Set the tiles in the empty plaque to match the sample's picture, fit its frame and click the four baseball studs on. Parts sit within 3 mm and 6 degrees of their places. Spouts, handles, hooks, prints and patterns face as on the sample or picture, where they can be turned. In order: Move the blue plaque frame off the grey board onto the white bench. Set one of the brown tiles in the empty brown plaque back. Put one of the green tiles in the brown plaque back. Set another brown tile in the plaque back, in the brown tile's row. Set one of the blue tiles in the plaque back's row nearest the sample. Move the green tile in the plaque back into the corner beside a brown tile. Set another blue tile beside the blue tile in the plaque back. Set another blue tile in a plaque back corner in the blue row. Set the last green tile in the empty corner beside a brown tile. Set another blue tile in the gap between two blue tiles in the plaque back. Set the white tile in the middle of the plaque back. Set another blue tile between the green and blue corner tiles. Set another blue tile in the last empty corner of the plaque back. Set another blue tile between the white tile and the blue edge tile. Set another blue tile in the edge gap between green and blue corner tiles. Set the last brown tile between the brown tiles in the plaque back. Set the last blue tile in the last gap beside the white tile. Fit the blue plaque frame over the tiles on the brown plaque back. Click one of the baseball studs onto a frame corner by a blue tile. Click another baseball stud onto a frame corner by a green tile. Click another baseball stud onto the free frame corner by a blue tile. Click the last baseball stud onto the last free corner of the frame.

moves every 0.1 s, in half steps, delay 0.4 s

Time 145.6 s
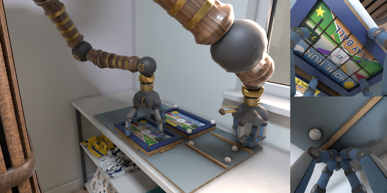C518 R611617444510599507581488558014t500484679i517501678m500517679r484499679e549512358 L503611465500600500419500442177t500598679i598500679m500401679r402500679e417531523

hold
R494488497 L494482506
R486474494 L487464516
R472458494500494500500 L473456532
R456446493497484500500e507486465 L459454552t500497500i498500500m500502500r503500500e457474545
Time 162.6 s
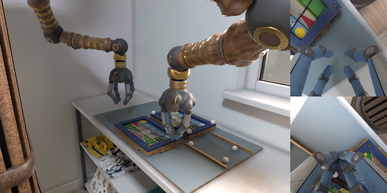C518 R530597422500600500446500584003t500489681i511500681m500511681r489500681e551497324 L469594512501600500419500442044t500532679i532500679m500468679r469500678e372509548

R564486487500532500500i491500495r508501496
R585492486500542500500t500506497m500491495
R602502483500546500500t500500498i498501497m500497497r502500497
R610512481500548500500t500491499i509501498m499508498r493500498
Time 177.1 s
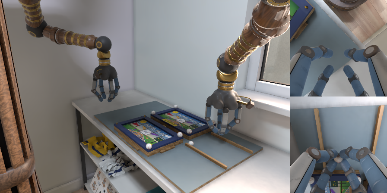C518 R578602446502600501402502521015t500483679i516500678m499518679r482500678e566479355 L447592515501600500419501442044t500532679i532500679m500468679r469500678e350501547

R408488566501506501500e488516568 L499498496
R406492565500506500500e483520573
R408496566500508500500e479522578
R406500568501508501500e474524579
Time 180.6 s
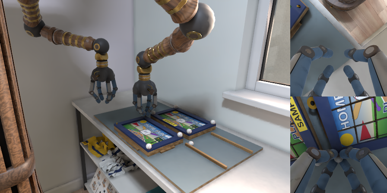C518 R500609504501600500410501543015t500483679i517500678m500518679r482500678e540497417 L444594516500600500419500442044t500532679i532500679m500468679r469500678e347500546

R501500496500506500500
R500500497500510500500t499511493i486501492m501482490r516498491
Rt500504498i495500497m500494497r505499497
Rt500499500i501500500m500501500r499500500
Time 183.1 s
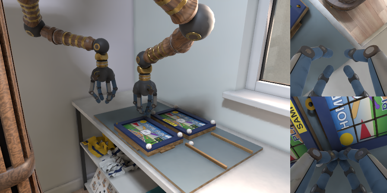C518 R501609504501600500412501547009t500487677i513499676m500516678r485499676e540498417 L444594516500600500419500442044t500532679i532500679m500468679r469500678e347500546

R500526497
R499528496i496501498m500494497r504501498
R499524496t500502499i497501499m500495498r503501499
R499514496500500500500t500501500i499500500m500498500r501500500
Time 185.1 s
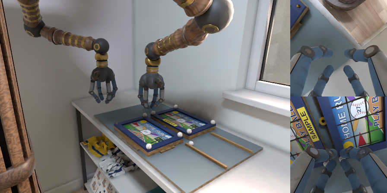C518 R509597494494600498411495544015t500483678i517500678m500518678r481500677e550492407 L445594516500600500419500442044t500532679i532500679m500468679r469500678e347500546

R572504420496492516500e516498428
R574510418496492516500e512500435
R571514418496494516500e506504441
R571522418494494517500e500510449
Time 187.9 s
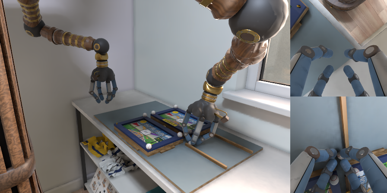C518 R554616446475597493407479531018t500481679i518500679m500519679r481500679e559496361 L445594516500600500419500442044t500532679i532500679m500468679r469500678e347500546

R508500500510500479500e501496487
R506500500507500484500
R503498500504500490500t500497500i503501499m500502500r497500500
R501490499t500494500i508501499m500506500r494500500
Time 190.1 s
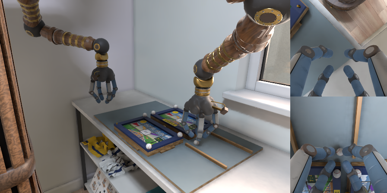C518 R558610446500600500401500517031t500475679i526500679m500526679r475500679e563488355 L445594516500600500419500442044t500532679i532500679m500468679r469500678e347500546

R493534496t500501499i498500499m500499499r502500499
R497526497t500504498i494500497m500494497r506500497
R499514499500500500500t500499502i501500502m500502502r498500502
R497504497t500501502i499500502m500499502r501500502
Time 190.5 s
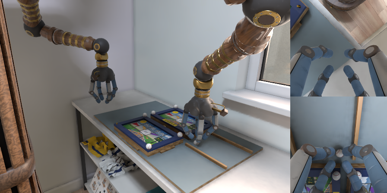C518 R558613446500600500401500516030t500475678i525500679m500525678r476500678e562489356 L445594516500600500419500442044t500532679i532500679m500468679r469500678e347500546

Rt500501502i499500502
Rt500505501i496500501m500497501r504500501
Rt500505500i495500500m500495500r505500500
Rt500506500i494500500m500495500r506500500
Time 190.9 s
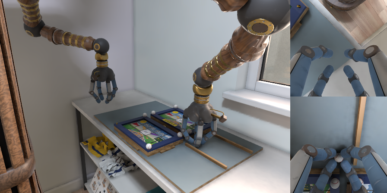C518 R557618446499600501401499516025t500478678i521500678m500522677r479500677e561493356 L445594516500600500419500442044t500532679i532500679m500468679r469500678e347500546

Rt500503499i497500499m500498499r503500499
Rt500508495i489500493m500490494r511500493
R499500499t500513492i481500488m500482489r519500488
R499496499t500516490i476500485m500477486r523500485
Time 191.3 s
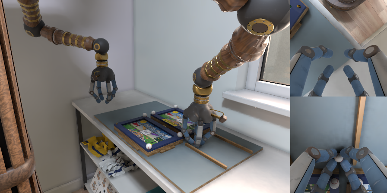C518 R557618446499600501401499516019t500481680i519500680m500520679r481500680e561493356 L445594516500600500419500442044t500532679i532500679m500468679r469500678e347500546

R499492499t500515491i477500486m500478487
R499490499
Rt500514492r522499487e503492506
hold
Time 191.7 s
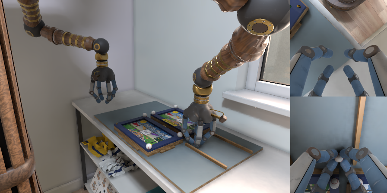C518 R557618446499600501401499516016t500483679i517500679m500519679r482500679e561493356 L445594516500600500419500442044t500532679i532500679m500468679r469500678e347500546

hold
hold
R499486499 L503492514
R496474499500504500500 L506484534
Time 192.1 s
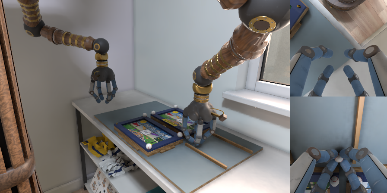C518 R557617446499600501401499516016t500484678i517500679m500519678r483500678e561491356 L445594516500600500419500442044t500532679i532500679m500468679r469500678e347500546

R486458503500514500500 L508484557
R472444508500524500500 L511488574501500501500t500503500i503500500m500497500r497500501
R450438518500542500500 L511494579t500508500i508500500m500492500r492500501
R429442525500558500500e494514506 L510502572
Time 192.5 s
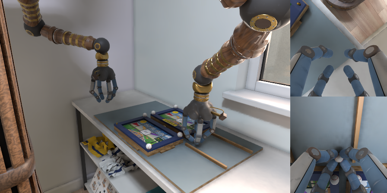C518 R557615446499600501401499516016t500484678i517500679m500519678r483500678e561491356 L445593518500600500419500442044t500532679i532500679m500468679r469500678e347499546

R412452531500562503500e487528516 L507510550
R404464534500560503500e480542525 L503516525
R398474534500554500500e476550535 L501510510
R395482536500544500500e473552544 L500502500
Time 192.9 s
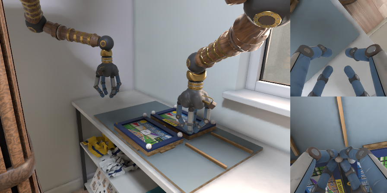C518 R549603449499600501409499541016t500484678i517500679m500519678r483500678e562489354 L448592535499600500419499442053t500537679i536500679m500464679r464500679e348495549

R392488539501530501500e472548554
R392494539500518500500e471542562
R392500536500508500500e470538569
R391502538e467536572
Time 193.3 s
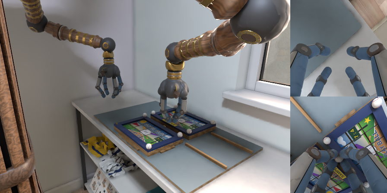C518 R527595457500600502435498576016t500484678i517500679m500519678r483500678e558497358 L449594540499600500419499442060t500540679i540500679m500461679r461500679e349494550

R392506539e462536572
R392512536e456534575
R394520535
R399526535
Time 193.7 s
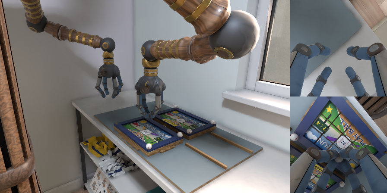C518 R504594466500600502445498583016t500484678i517500679m500519678r483500678e552507371 L448595540500600500419500442060t500540679i540500679m500460679r461500679e349494550

R412532531
R429536522
R456534513
R479528504
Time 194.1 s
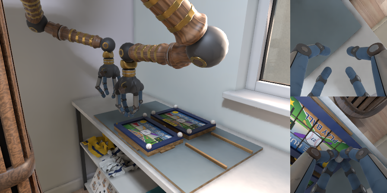C518 R480598475500600501444499583016t500484678i517500679m500519678r483500678e542514388 L448595540500600500419500442060t500540679i540500679m500460679r461500679e349494550

R494514500
hold
hold
hold
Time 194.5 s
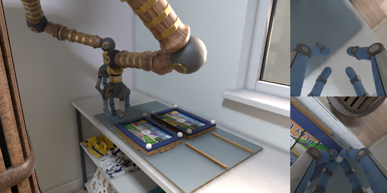C518 R466606480500600501444499583016t500484678i517500679m500519678r483500678e532521398 L448595540500600500419500442060t500540679i540500679m500460679r461500679e350494550

hold
R500500497500502500500
R501504496500504500500
R501506496
R500506497
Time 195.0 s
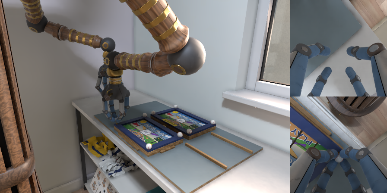C518 R466607480499600502444498583016t500484678i517500679m500519678r483500678e531522398 L449594540500600500419500442060t500540679i540500679m500460679r461500679e350494550

R500504497
R500504497
R500506497
R500506497
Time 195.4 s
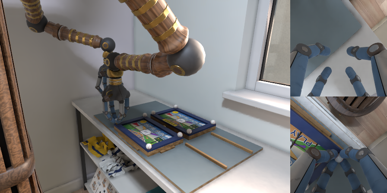C518 R466608480499600502446498584016t500484678i517500679m500519678r483500678e530522397 L448594540500600500419500442060t500540679i540500679m500460679r461500679e349494550

hold
R500500497
hold
hold
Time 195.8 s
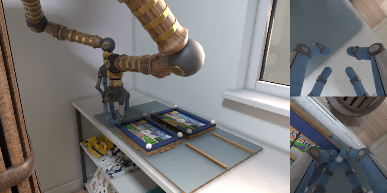C518 R466610480499600502446498584016t500484678i517500679m500519678r483500678e530523397 L448594540500600500419500442060t500540679i540500679m500460679r461500679e349494550

Rt500510495i483500490m501483491r516500491
R499500499t500503498i494500497m500494497r506500497e503494508
R499498499t500499500i501500500m500501500r499500500
R500494500t500499500i501500500m500501500r499500500
R499494499t500499500i502500500m500502500r498500500
Rt500498499i502500499m500502499r498500499
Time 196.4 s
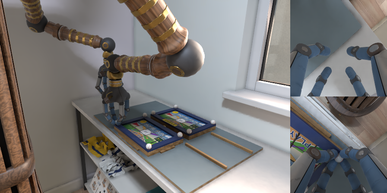C518 R466610480499600502446498584016t500483679i517500679m500519678r482500679e530523397 L448594540500600500419500442060t500540679i540500679m500460679r461500679e350494550

R499498499
Rt500501500i496500500m500497500r503500500
Rt500499501
hold
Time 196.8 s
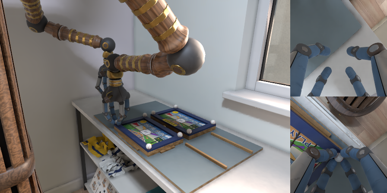C518 R466610480499600502446498584020t500481679i520500679m500521679r480500679e530522398 L449595540500600500419500442060t500540679i540500679m500460679r461500679e350494550

Ri499500499m500495500
Ri500500499m500495500r500500499
Rt500502499i497500498m500499499r502500499
Rt500507497i488500495m500492495r510500495
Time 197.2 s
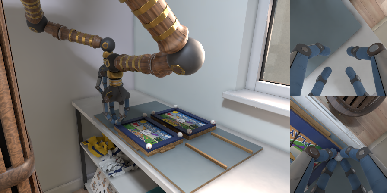C518 R466609480499600502446498584020t500480679i518500680m500519679r481500679e530522398 L448594540500600500419500442060t500540679i540500679m500460679r461500679e350494550

Rt500513493i480500490m500485490r518500490
Rt500515491i476500486m500479487r523500486
R500500497r522500487
R500502497t500507496i483501490m501488493r516499491
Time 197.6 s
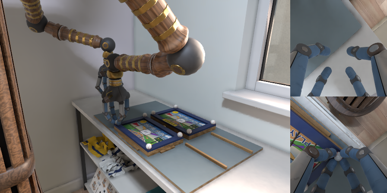C518 R466609480499600502446498584018t500480679i518500679m500517679r481500679e530522398 L448595540500600500419500442060t500540679i540500679m500460679r461500679e350494550

R500508497t500501500i491502495m501496498r508499496
R500512497t500499501i493502496m501499500r505499498
R500520497
R500528497t500501500i494501497m501498499
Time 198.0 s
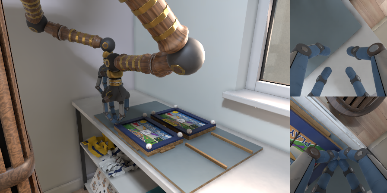C518 R466609480499600502446498584007t500486676i514499678m499513676r486501677e530522398 L448594540500600500419500442060t500540679i540500679m500460679r461500679e350494550

R501530496
R501526496t500501500i495501498r504500498
R500518497t500500501i498500499m500499500r501500499
R500508497t500499500i501500500m500500501r500499500
R500504497t500498500m500501500r499500500
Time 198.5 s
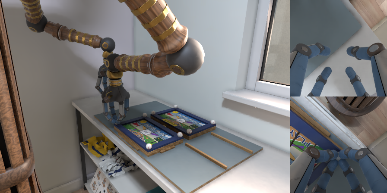C518 R466610480499600502446498584009t500484676i515499678m499513676r485501677e530522398 L448594540500600500419500442060t500540679i540500679m500460679r461500679e350494550

R500502497t500497500i502500500m500502500r498500500
R500496497t500497500i502500500m500503500r497500500
R500488497t500495500i505500500m500505500r495500500
R500476497t500497500
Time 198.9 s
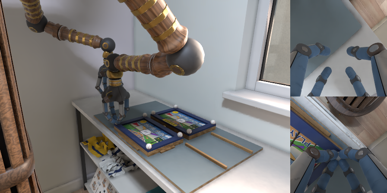C518 R466609480499600502446498584010t500484677i515499678m499514676r484501677e530522398 L449595540500600500419500442060t500540679i540500679m500460679r461500679e350494550

R500468494t500497501i506500500m500505501r495499501
R507468487t500498502i504501501m501505502r496499502
R518468479t500497502i503501501m501504502
R538470462i502501501m501503502r498500501e535480468
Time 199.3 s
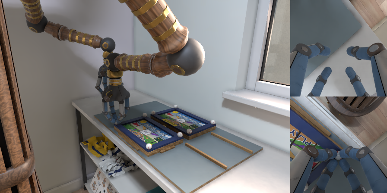C518 R466608480499600502446498584016t500481676i518499678m499517676r482501677e530522398 L449594540500600500419500442060t500540679i540500679m500460679r461500679e349494550

R557472446t500496500i504500500m500505501r496500500
R570474434t500491500i509500500m500510500r491500500
R575478425497500500500t500486500i514500500m500515500r486500500
R578482422t500487501i513500501m500513501r487500501
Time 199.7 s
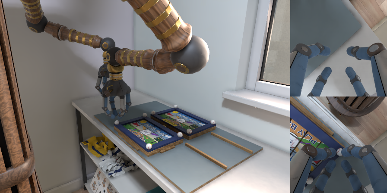C518 R468601478499600502446498584026t500477678i523500678m500522677r477500678e534520396 L448594540500600500419500442060t500540679i540500679m500460679r461500679e349494550

R579486421m500509501e544460414
R581488422t500497500e541454411
R581490422i502500500r498500500e534454410
R581492422e527454411
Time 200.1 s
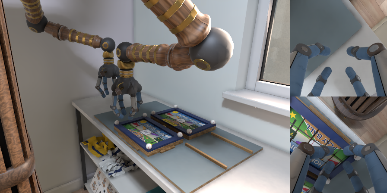C518 R483596465499600502446498584043t500468678i531500678m500531678r469500678e544515379 L449594540500600500419500442060t500540679i540500679m500460679r461500679e349494550

R581492422e522452411
R578492422e516450411
R578496422497500500500e512448415
R581498422
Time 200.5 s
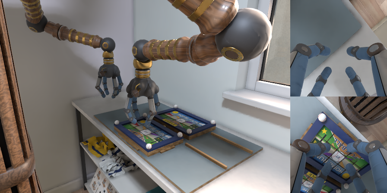C518 R500593448499600502446498584060t500460679i539500679m500540679r461500679e553505358 L448594540500600500419500442060t500540679i540500679m500460679r461500679e349494550

R581498422
R578500422499502499500
R577502424
R570504431
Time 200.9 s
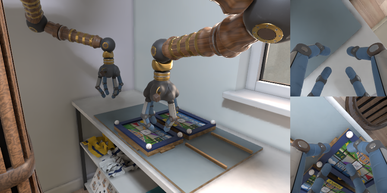C518 R518592431499600501446499584060t500460679i540500679m500540679r460500679e557494337 L449594540500600500419500442060t500540679i540500679m500460679r461500679e349494550

R560506444
R540510461
R524512476
R511508489
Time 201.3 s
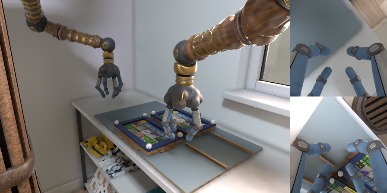C518 R536592414500600500446500584060t500460679i540500679m500540679r460500679e556483318 L449594540500600500419500442060t500540679i540500679m500460679r461500679e349494550

R501502496
hold
hold
hold
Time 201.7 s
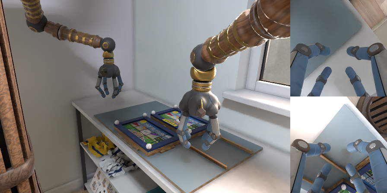C518 R546594405500600500446499584060t500460679i540500679m500540679r460500679e554478310 L449594540500600500419500442060t500540679i540500679m500460679r461500679e349494550

hold
hold
R497498500
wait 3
R489496514t500504500i495500500m500495500r505500500 L514496489500490500500t500494500i494500500m500505500r507500500
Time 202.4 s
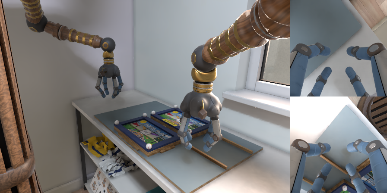C518 R547594404500600500446500584060t500460679i540500679m500540679r460500679e554478310 L449594540500600500419500442060t500540679i540500679m500460679r461500679e349494550

R473492532503498500500 L533492476500480500500t500488500i489500500m500511500r512500500
R459494552t500504500i495500500m500495500r505500500 L551494463500464500500t500487500i488500500m500512500r513500500e545544492
R449498568506498500500t500504500i494500500m500494500r506500500 L565496455501448499500t500494500i489500500m500511500r507500499e558562482
R439500580508498500500t500504500i495500500m500495500r505500500 L579500444501442499500t500495500i494500500m500506500r505500499e574576472
R435502587508498500500t500504500i494500500m500494500r506500500 L589502437500440500500t500497499i497500499m500503499r505500498e588582464
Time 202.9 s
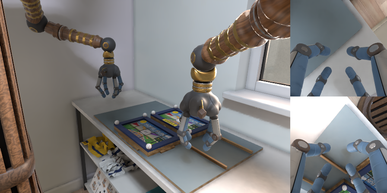C518 R545594406500600500446500584059t500461679i539500679m500539679r461500679e554479311 L450594539500600500421500439058t500539679i539500679m500461679r461500679e350495550

R432506590506498500500t500504501i494500500m500494500r506500500 L594504432500440500500t500492497i492500496m500508496r511500496e595580456
R432510590506496500500t500504501i494500500m500494500r506500500 L594508432501440499500t500499500i499500500m500501500r501500500e596576449
R432514590508496500500t500505500i494500500m500494500r506500500 L591514435503440500500e595572442
R430518589508498500500t500506500i494500500m500494500r506500500 L586520437503440500500e592564437
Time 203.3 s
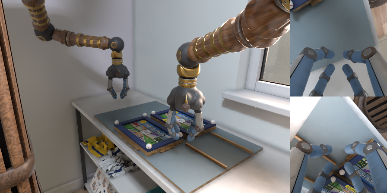C518 R535593420500600504445496583046t500467679i532500679m500532679r468500679e556487322 L464593530500600500447500415034t500527679i526500679m500474679r473500679e362508546

R432524587508498500500t500506500i494500500m500494500r506500500 L577524444503446497500e578552439
R433532583508498500500t500506500i494500500m500494500r506500500 L562528455503458497500e561540448
R446540571507498499500t500506499i494500499m500494499r506500499 L541530470501476496500e540524466
R459546555t500506499i494500499m500493499r506500499 L520528486
